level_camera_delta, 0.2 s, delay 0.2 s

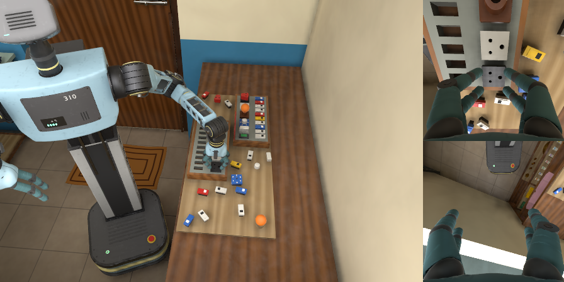R -505 705 412, 0 100 0, 95 0 30, 112, tips 19 -66 131, 19 66 131, -19 66 131, -19 -66 131. L 18 1046 777, 0 100 0, 100 0 -7, 33, tips 19 24 131, 19 -25 131, -19 -25 131, -19 25 131. Base. Camera 1132, 0 76 65, 100 0 0

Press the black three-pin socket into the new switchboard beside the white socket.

R500500500t500500500i500500500 L500513499500500500467t500478492i500533486m500533486r500468486 B500500500
